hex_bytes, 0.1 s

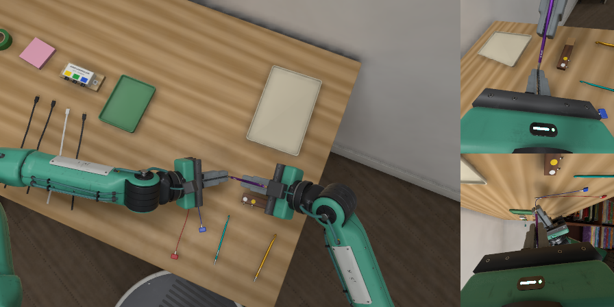R 37 803 152, -80 51 32, -26 19 -95, 5. L -23 855 176, 80 54 27, 2 42 -91, 4. Camera 927, 0 96 26, 100 0 0

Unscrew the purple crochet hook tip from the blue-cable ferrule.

7FE7F2803749808587FFF800800800800800800FFF
